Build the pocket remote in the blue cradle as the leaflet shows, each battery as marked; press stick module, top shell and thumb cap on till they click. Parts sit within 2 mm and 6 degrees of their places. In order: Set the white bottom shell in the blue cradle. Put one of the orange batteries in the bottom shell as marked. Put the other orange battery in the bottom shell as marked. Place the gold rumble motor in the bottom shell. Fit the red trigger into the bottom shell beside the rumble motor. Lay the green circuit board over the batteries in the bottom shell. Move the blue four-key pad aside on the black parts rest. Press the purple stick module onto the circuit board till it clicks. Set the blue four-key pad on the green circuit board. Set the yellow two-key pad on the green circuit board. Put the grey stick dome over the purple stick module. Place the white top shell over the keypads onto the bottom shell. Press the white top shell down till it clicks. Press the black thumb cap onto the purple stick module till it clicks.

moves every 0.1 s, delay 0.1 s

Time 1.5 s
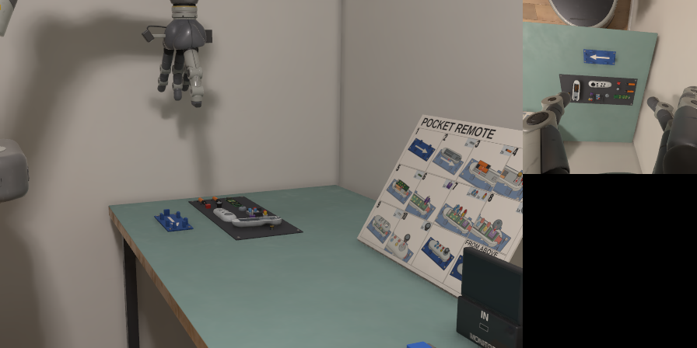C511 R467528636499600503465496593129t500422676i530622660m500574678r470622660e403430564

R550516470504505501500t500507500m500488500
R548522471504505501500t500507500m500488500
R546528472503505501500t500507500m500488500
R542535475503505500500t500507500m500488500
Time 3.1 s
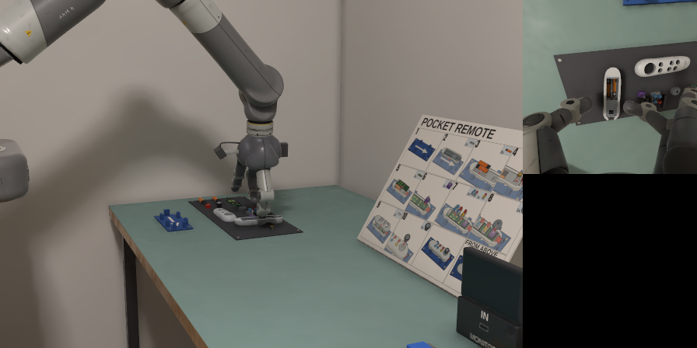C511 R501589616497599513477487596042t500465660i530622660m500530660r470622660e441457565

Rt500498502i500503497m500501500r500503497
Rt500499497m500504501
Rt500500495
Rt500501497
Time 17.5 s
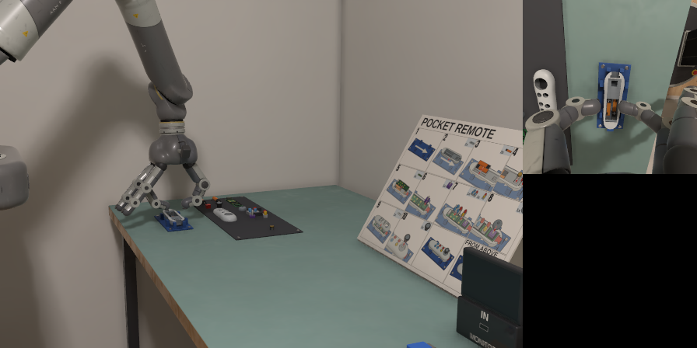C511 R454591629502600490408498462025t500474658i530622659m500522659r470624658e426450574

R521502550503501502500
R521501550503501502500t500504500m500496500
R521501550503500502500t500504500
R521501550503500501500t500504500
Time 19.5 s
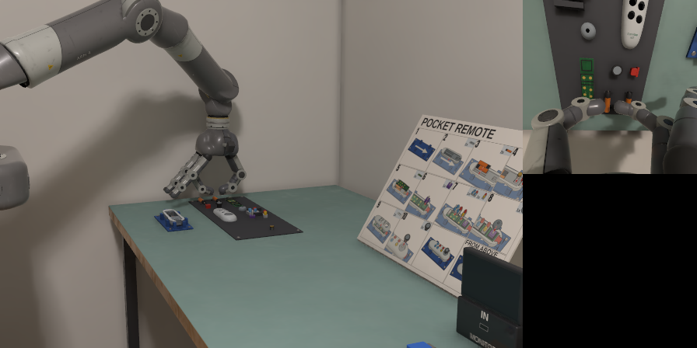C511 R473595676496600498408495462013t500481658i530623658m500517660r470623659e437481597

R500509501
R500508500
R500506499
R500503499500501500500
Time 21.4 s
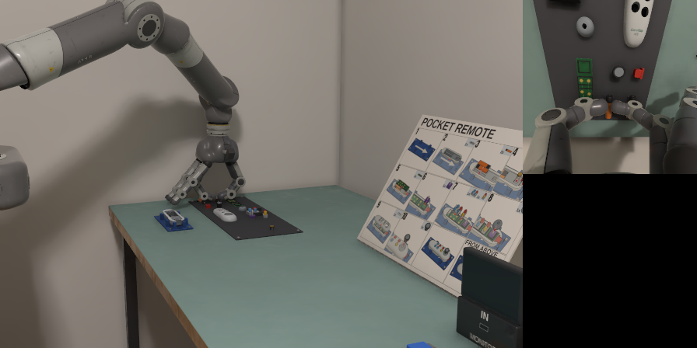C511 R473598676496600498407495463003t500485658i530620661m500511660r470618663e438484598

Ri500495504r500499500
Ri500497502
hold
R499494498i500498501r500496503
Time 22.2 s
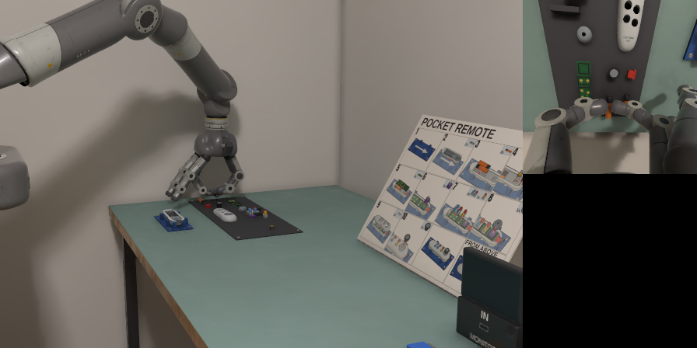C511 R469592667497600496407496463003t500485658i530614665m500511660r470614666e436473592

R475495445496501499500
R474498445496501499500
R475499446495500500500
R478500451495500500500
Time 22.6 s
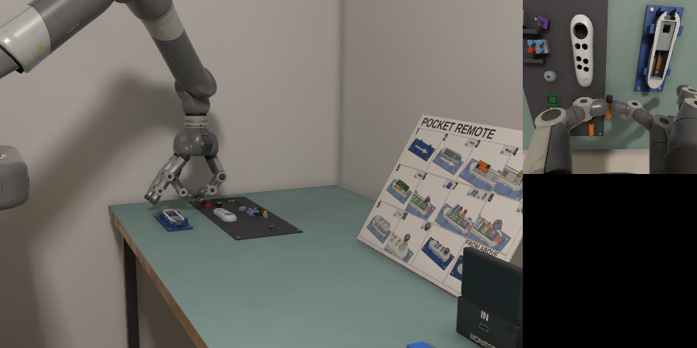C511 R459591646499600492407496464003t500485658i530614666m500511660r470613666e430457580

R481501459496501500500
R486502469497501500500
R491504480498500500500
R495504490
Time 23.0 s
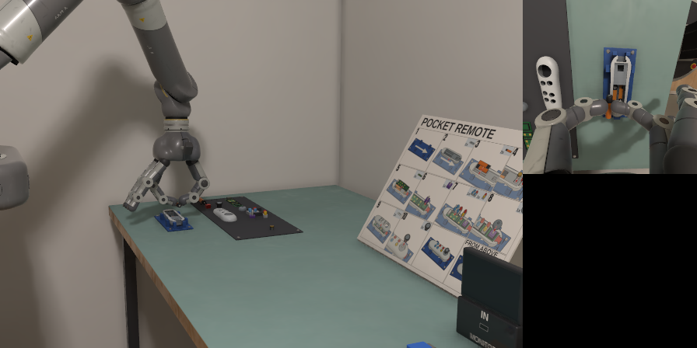C511 R452591630500599488407496464003t500485658i530614666m500511660r470613666e426451575

hold
hold
hold
R500500500
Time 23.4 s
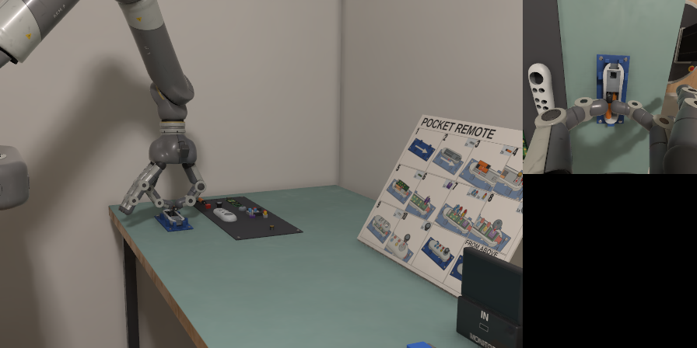C511 R451592628500599487407495464003t500485658i530614666m500511660r470613666e426451575

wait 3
R500503499
R500505499
R500505500
R500504500
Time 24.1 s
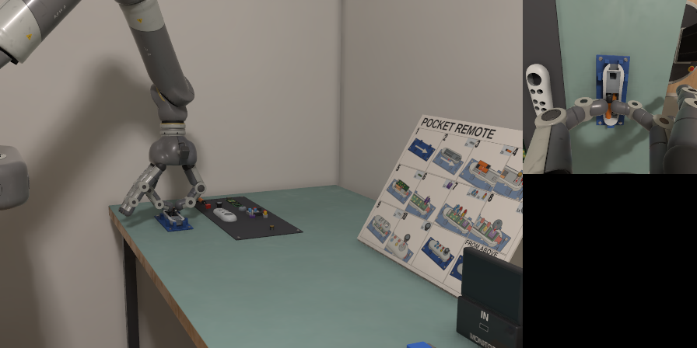C511 R451593628500599487407495464003t500485658i530614666m500511660r470613666e427451576

R500503501
hold
R499500502
hold
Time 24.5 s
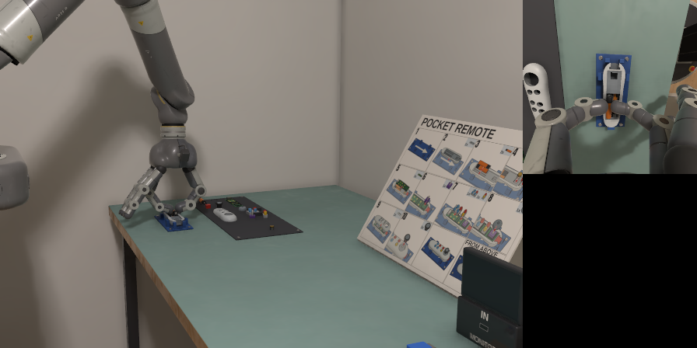C511 R451595628500599487407495464003t500485658i530614666m500511660r470613666e427452576

hold
hold
Rt500501499m500499499
Rt500501500m500499500
Rt500498500m500502500
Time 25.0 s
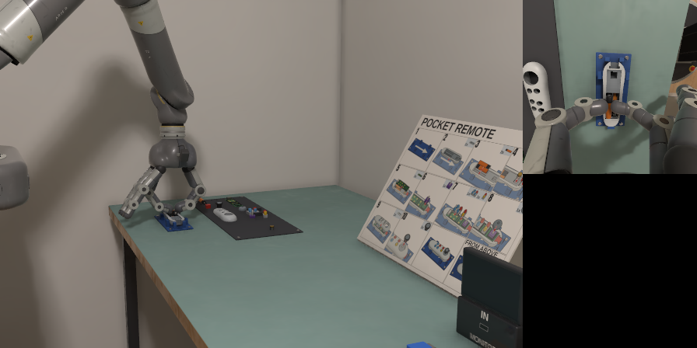C511 R451594629500599487407495464003t500485658i530614666m500511660r470613666e427452576

Rt500497500m500503500
Rt500496500m500504500
Rt500498500i500505496r500505496
Ri500508494m500502500r500508494
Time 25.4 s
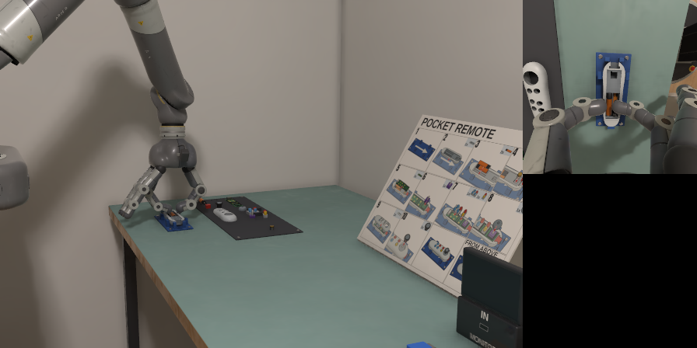C511 R451594629500599487407495464010t500482658i530614665m500515660r470614665e427452576

Ri500509493r500509493
Rr500506495
Ri500504497r500504497
hold
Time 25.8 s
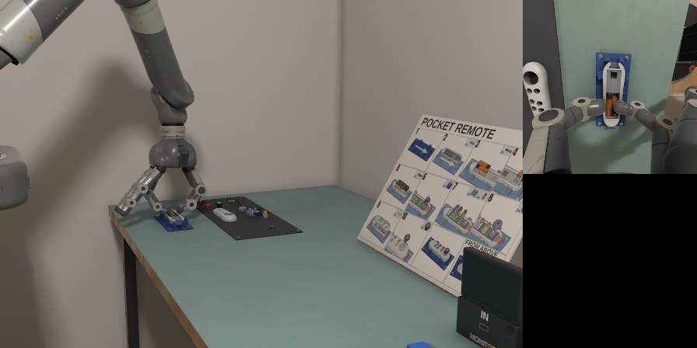C511 R451594629500599487407495464011t500482658i530624658m500516660r470624658e427452576

hold
R501491503t500499500m500501500
R503484509
R508488526502500501500
R513497543503500501500
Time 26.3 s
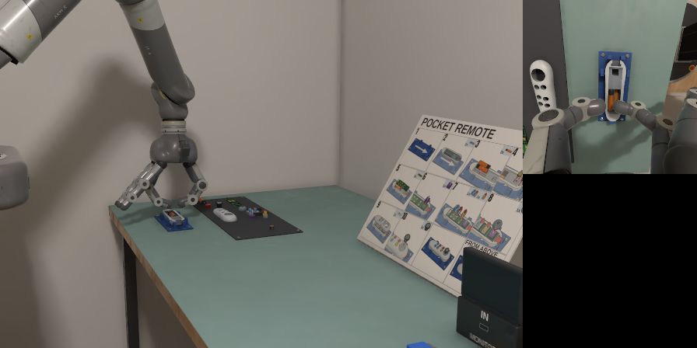C511 R452590632500599488407495464012t500481658i530625657m500516660r470624657e427452577

R516502551504500501500
R516502552504500501500
R515501550504499501500
R514503547504499501500
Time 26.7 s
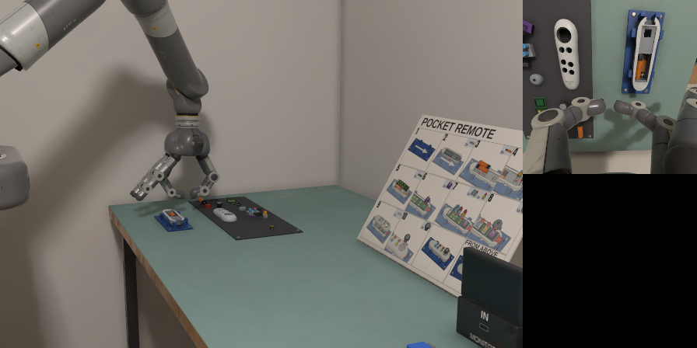C511 R459590657497600493407495463012t500481658i530625657m500517660r470624657e432464587

R512504539504500501500
R509504530504500500500
R506505520
R503507511
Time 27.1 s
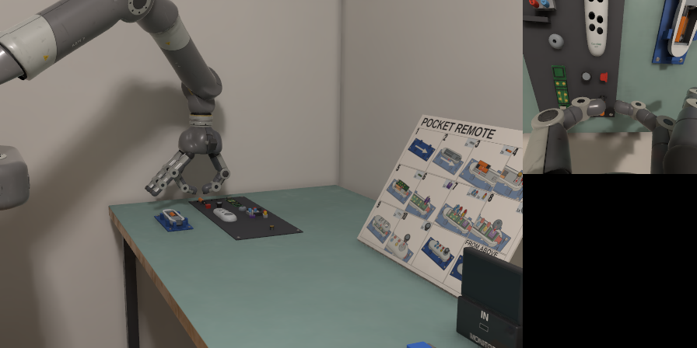C511 R463592670496600497407495463012t500481658i530625657m500517660r470624657e434473594

R502505504501500500500
hold
hold
hold
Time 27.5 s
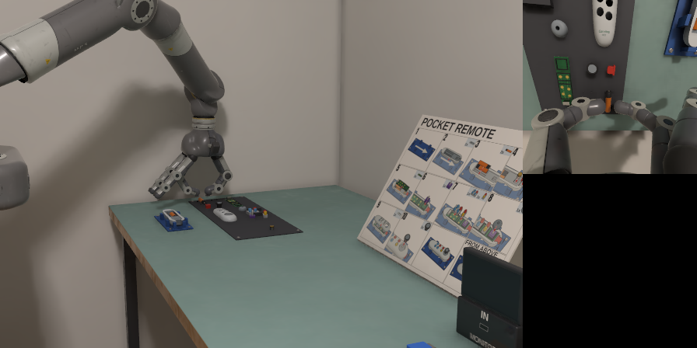C511 R464594672496600498407495463012t500481658i530625657m500517660r470624657e435474594

hold
R500503500
R500507500
R500509501500499500500
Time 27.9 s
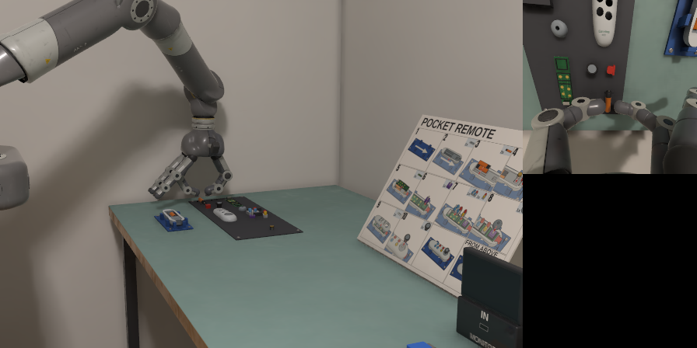C511 R464595672496600498407495463012t500481658i530625657m500517660r470624657e435475595

R500509500
R500507500
R500504500
hold
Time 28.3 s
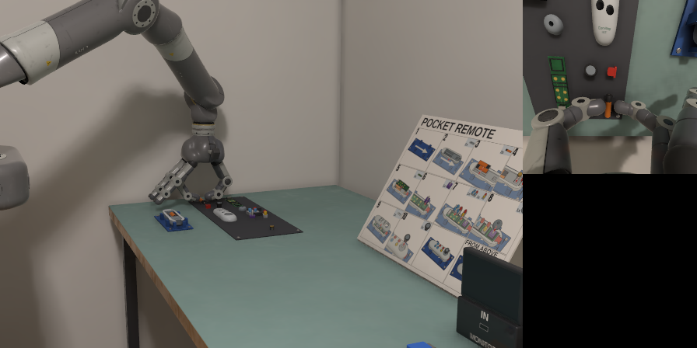C511 R464598672496600498408495462012t500481658i530625657m500517660r470624657e436477595

hold
hold
Rt500505500m500495500
hold
Rt500505500m500495500
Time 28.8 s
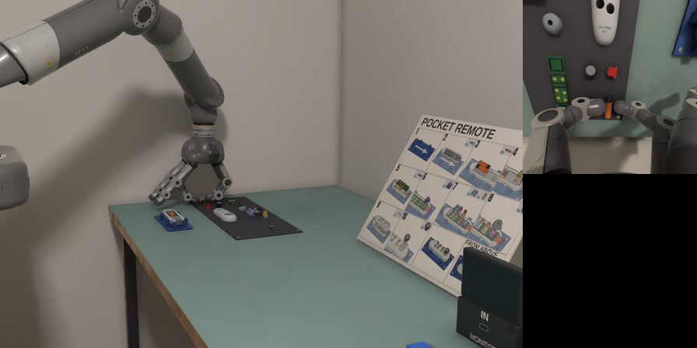C511 R464598672496600498408495462009t500483658i530625657m500515660r470624657e436477595

Rt500504500m500495500
Rt500504500m500495500
Rt500500499m500497498r500499501
Ri500497503r500497503
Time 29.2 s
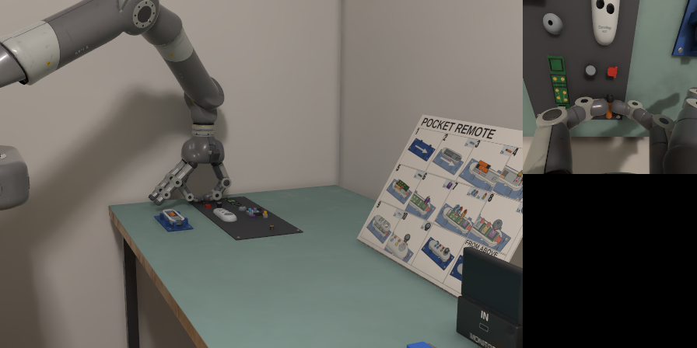C511 R464598672496600498408496462002t500486659i530625657m500511661r470624657e436477595

Ri500496504r500496504
Ri500495504r500496504
Ri500496503m500499499
hold
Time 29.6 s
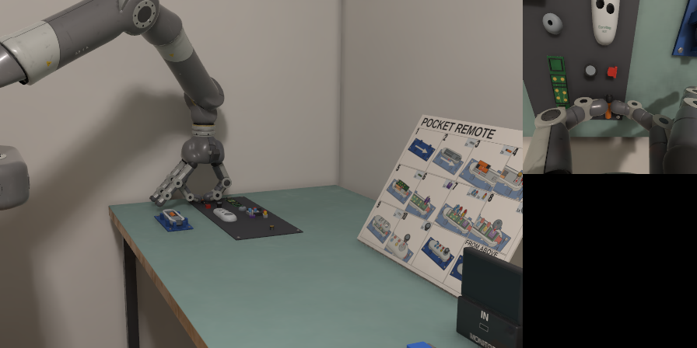C511 R464598672496600498408495462003t500485658i530620661m500511660r470620662e436477595

R500494499500501500500t500502499i500495503m500498499r500499501
R499484498500503500500i500495504r500498502
R498480495500512500500
R495485488499525500500r500499500
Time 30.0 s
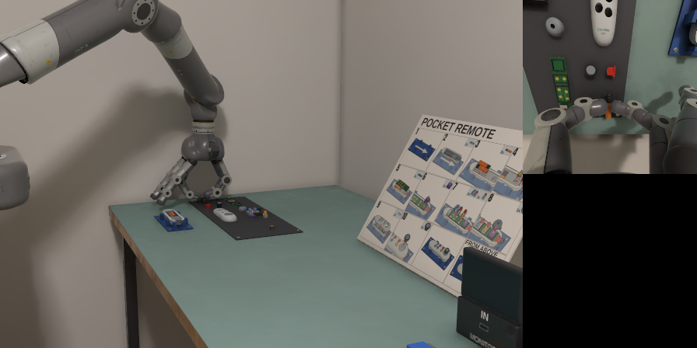C511 R463594672496600499406496467003t500485658i530615665m500511660r470618663e434473594

R494491484498534500500
R493494483498536500500r500499500
R493496483498536500500r500496503
R493497483498537501500
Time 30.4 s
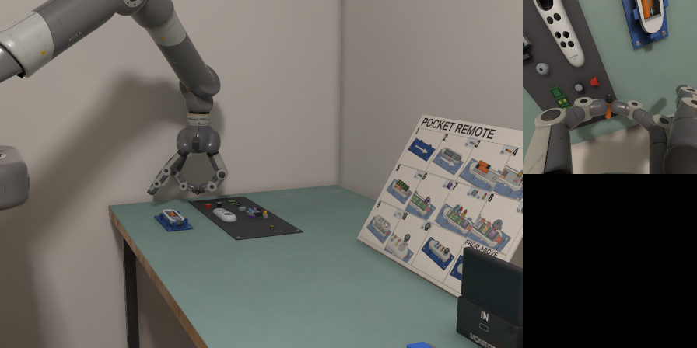C511 R461590665495600499402496517003t500485658i530614666m500511660r470616663e430465591

R493497483499537501500
R494498483499536501500
R494498482498536501500
R494499482498537502500
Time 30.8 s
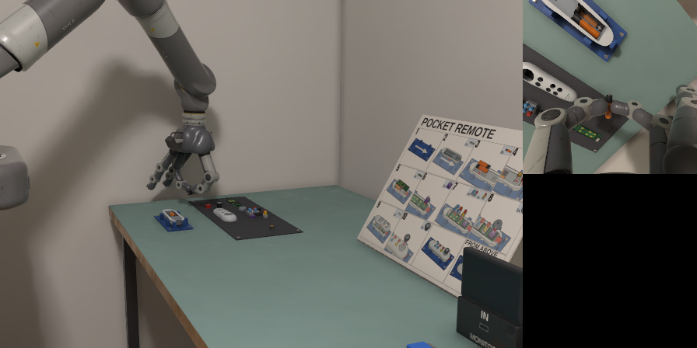C511 R457589656494600500431496573003t500485658i530614666m500511660r470613666e425458588

R493499483499537502500
R493499483499536501500
R493499483499536501500
R493500483500537502500e486487496
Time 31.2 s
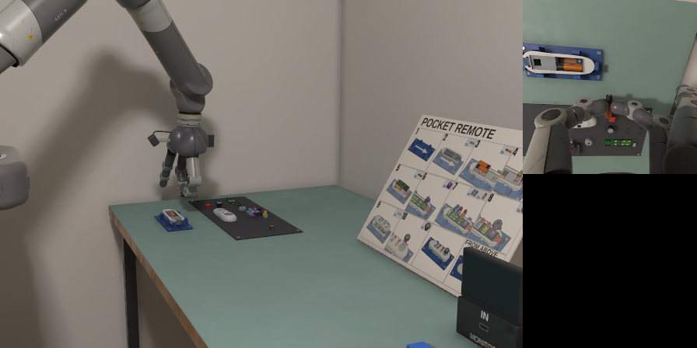C511 R455589650492600502475496597003t500485658i530613666m500511660r470613666e421453586

R494500482500537502500
R493500482500536502500
R493500483500536501500
R493500483500536501500
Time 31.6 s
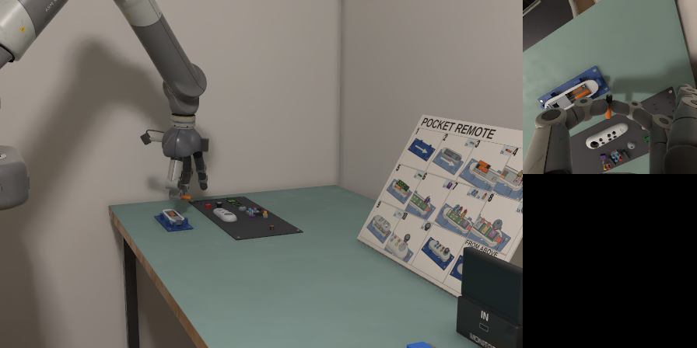C511 R452589642493599507531496595003t500485658i530613666m500511660r470613666e414447584

R492501483501536502500
R493502482501536501500
R494502483500534501500
R494503486501530501500
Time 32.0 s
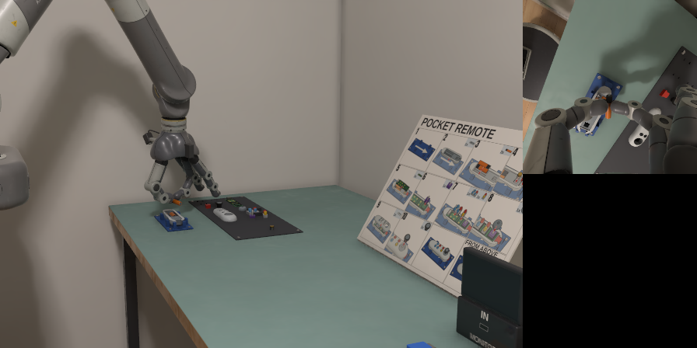C511 R449589634496599511577496563003t500485658i530613666m500511660r470613666e409443582

R496504490501522500500
R497505493500514500500
R498505497500507500500
R499503499500502500500
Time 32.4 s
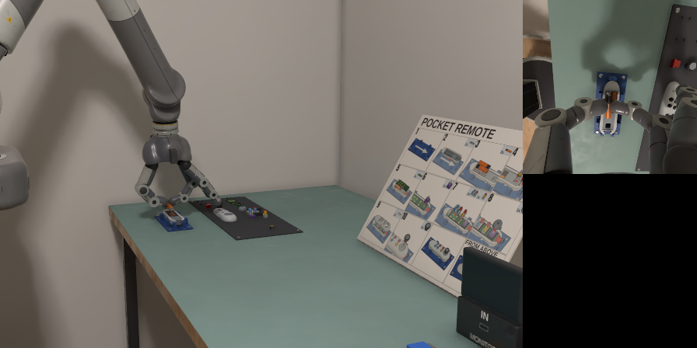C511 R447591631499599513593496537003t500485658i530613666m500511660r470613666e407442582

hold
R500500500500500500500
R500500500
hold
hold
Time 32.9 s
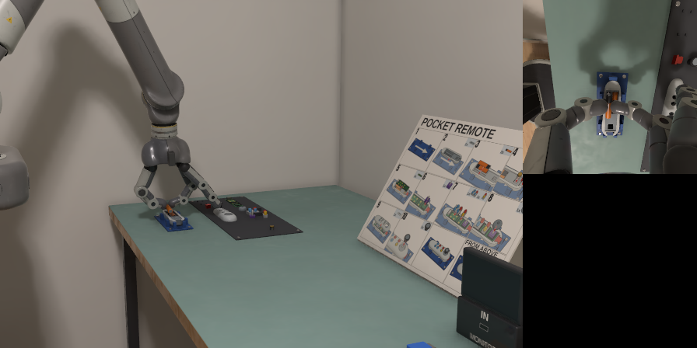C511 R447592631499599513593496536003t500485658i530613666m500511660r470613666e407442583

hold
R500503500
R500506500
R500506500
R500503500
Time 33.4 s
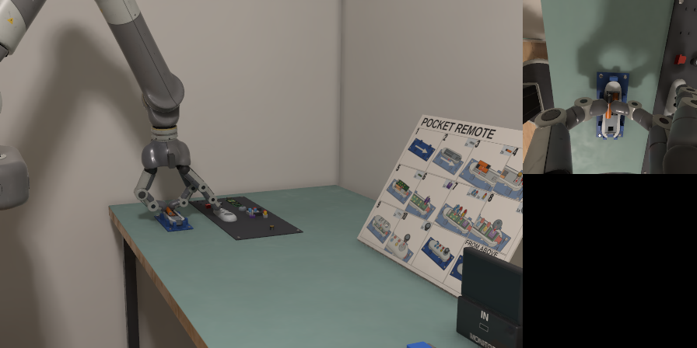C511 R447594631499599513593496536003t500485658i530613666m500511660r470613666e408443583

R500501500
R501501499
R501500498
hold
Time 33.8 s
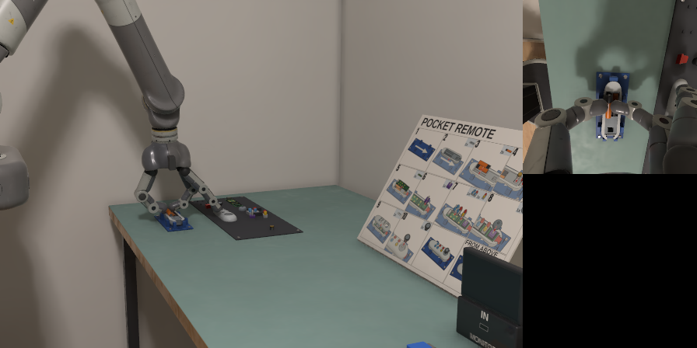C511 R448594630499599513593496536003t500485658i530613666m500511660r470613666e408443583

R500500499
hold
hold
hold
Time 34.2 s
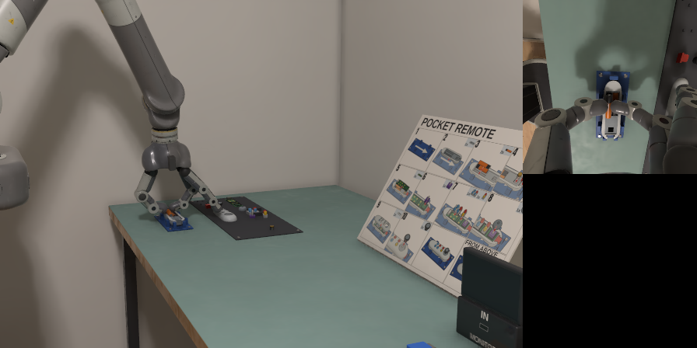C511 R448594630499599513593496536003t500485658i530613666m500511660r470613666e408443583

Rm500499500
Rt500499500m500499500
Rt500498500m500502500
Rt500497500m500503500
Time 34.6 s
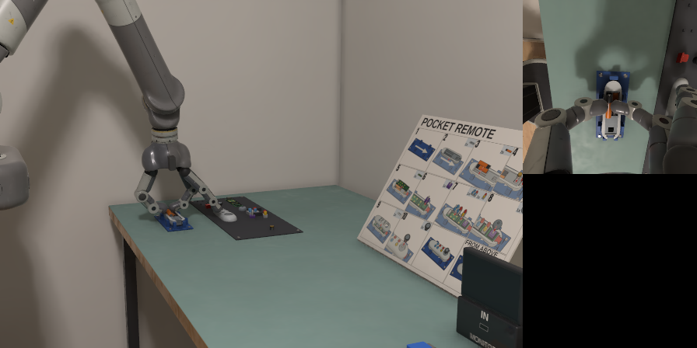C511 R448594630499599513593496536004t500484658i530613666m500511660r470613666e408443583

Rt500497500i500501499m500505500r500501499
Rt500498500i500506495r500506495
Ri500508493r500509493
Ri500508493r500509493
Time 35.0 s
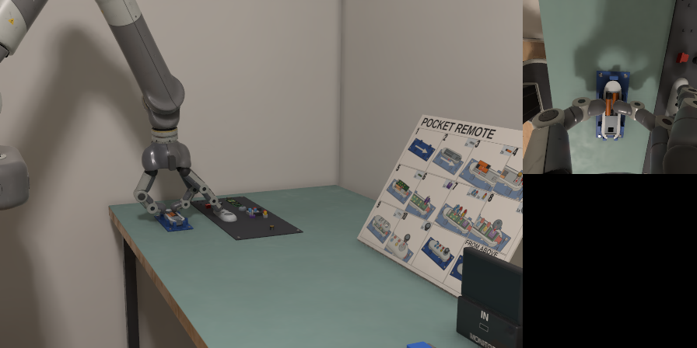C511 R448594630499599513593496536011t500482658i530618662m500516660r470617663e408443583

Ri500506495r500507495
Ri500504497
Rr500502498
hold
hold
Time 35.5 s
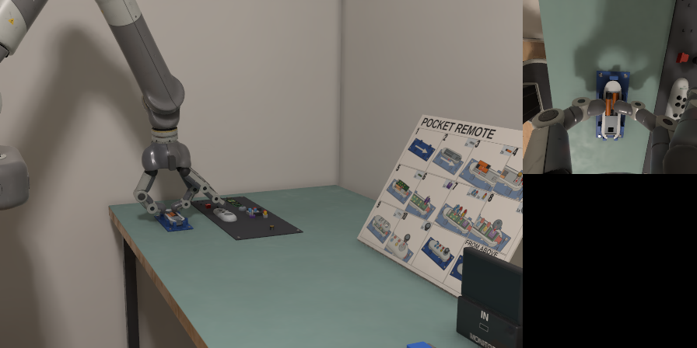C511 R448594630499599513593496536011t500482658i530624657m500516660r470624658e408443583

R502491499500499500500
R507484497500497500500
R523487491499491500500
R540497486497485500500
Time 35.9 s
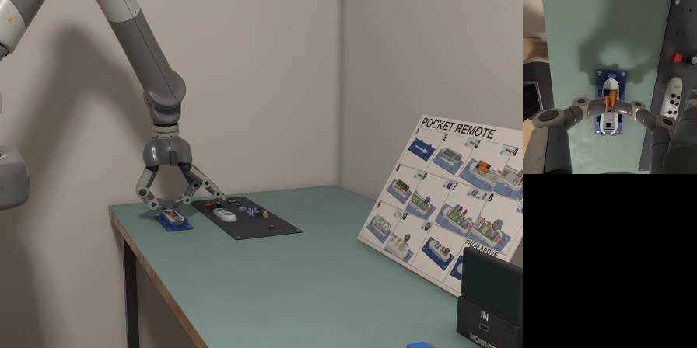C511 R452589628499599513590496543011t500481658i530624657m500516660r470624657e409442580

R550501483497482499500
R551501482497481499500
R550500481497480498500
R551501481498480498500
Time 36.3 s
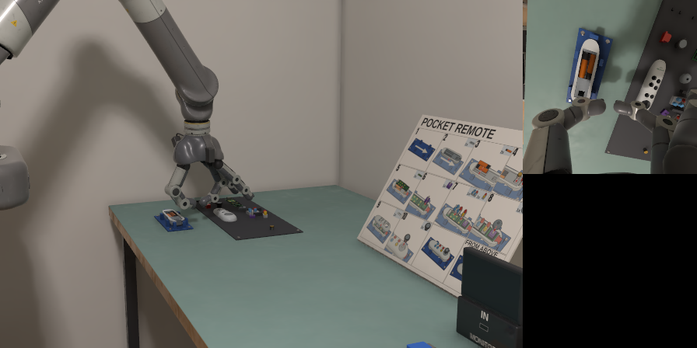C511 R471590621497600508577497564011t500481658i530624657m500516660r470624657e421448578

R550501482498481498500
R550502481498481497500
R546502483498483497500
R540502485498485498500
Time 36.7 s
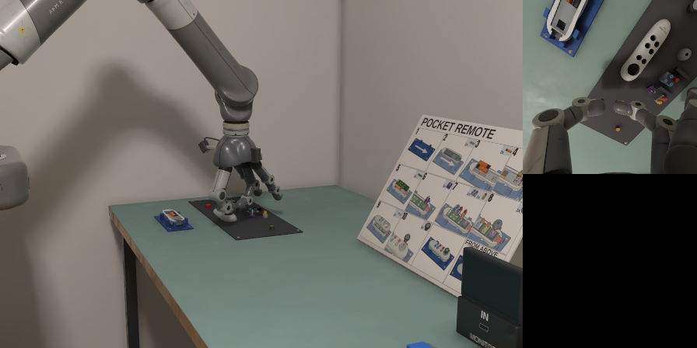C511 R494591613498600504554497584011t500481658i530624657m500516660r470624657e433456574

R533503488499487498500
R526504490499490498500
R517505494500494498500
R510505497500497498500
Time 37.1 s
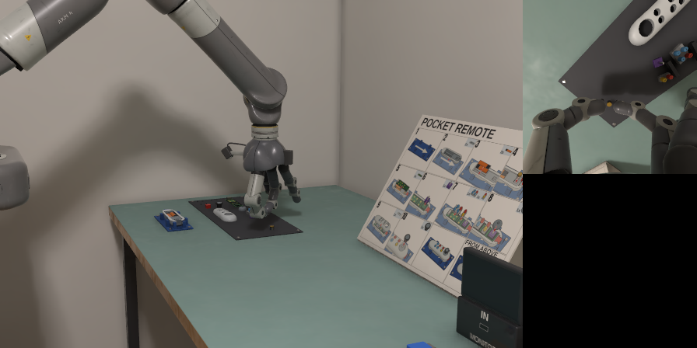C511 R507592608500600502538498593011t500481658i530624657m500516660r470624657e439461571

R504504499500498499500
hold
hold
hold
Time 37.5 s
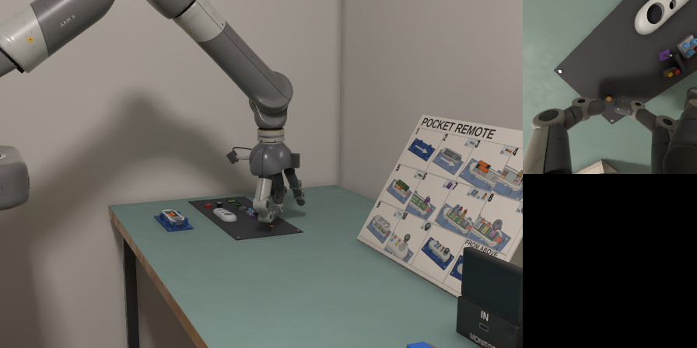C511 R509593608501600502535497594011t500481658i530624657m500516660r470624657e440462571

hold
R500503500
R501506500
R501508500
R500508499
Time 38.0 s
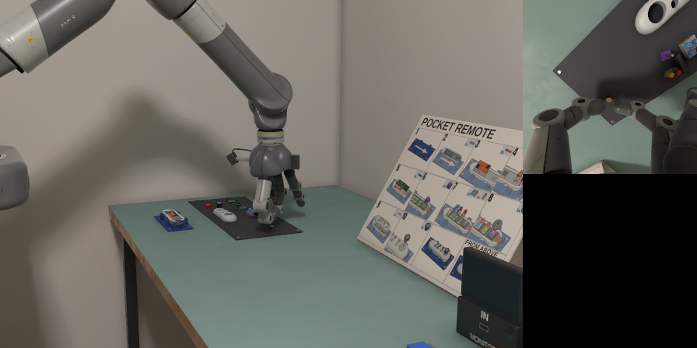C511 R509595608501600502535497593011t500481658i530624657m500516660r470624657e441463572

R500506499
R500504500
hold
hold
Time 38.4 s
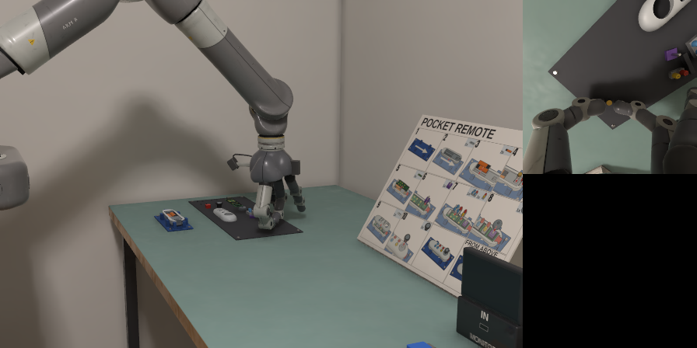C511 R509598608501600502535497593011t500481658i530624657m500516660r470624657e441465572

hold
Rt500505500m500495500
hold
Rt500505500m500495500
Rt500504500m500495500
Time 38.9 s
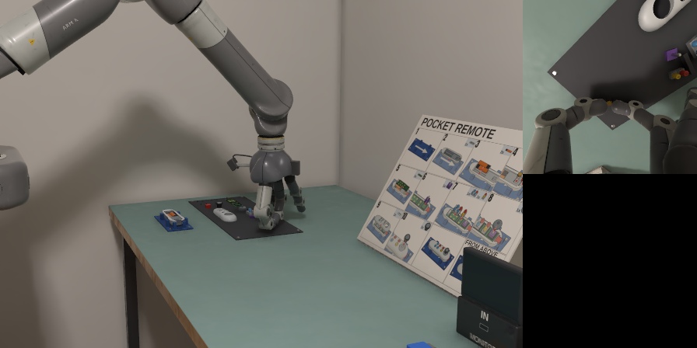C511 R509598608501600502535497593003t500486658i530624657m500512661r470624657e441464572

Rt500499500m500499500
Rt500500499i500497502m500497498r500497503
Ri500494505r500495505
Rt500502499i500493506m500496498r500493506
Rm500497499
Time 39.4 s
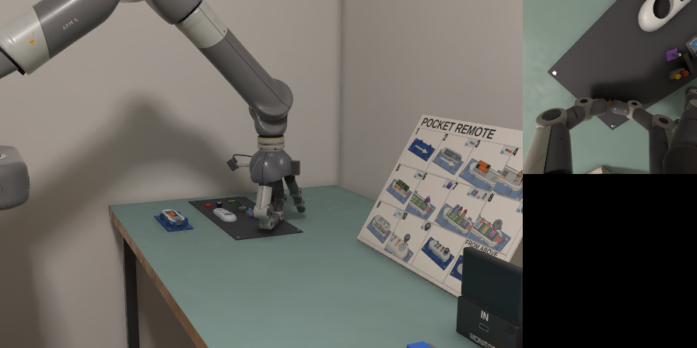C511 R509598608501600502535497593003t500485658i530620660m500511660r470622660e441464572

Ri500495504r500498502
Rr500497502
R499494500
R499484500i500498501r500498501
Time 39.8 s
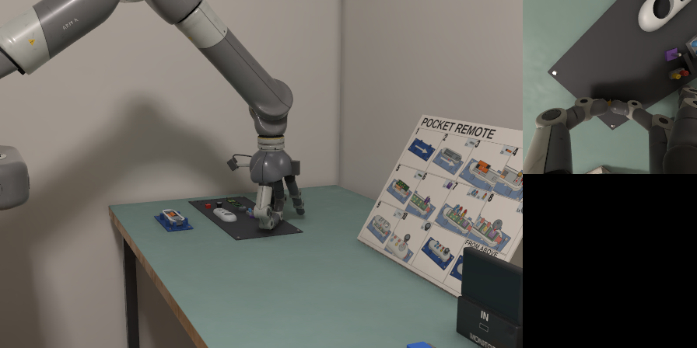C511 R509597608501600502535497593003t500485658i530615665m500511661r470616664e441464572

R487478502500495500500i500498501r500498501
R468479506500487500500
R453485509499482500500
R445491510499479501500
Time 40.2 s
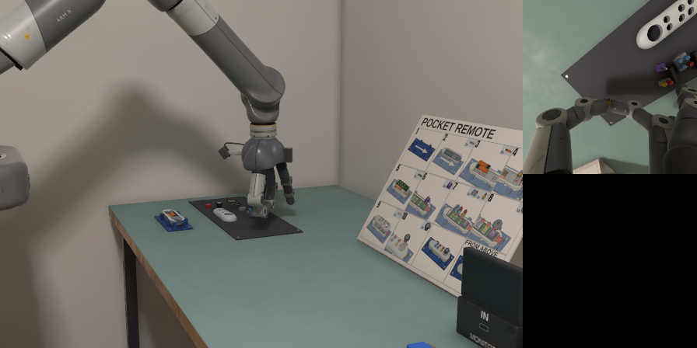C511 R497588610501600503519497598003t500485658i530613666m500511661r470613666e432454570

R443496510500478501500
R443498510500478501500
R445500510499478501500
R449502509499480501500
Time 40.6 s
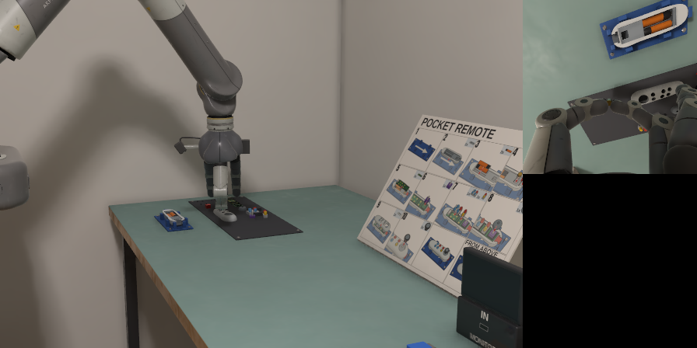C511 R475587614500600502490498599003t500485658i530613666m500511661r470613666e422445569

R456505508500483501500
R464506506500486501500e489495506
R475508504500490501500
R486510503500495501500
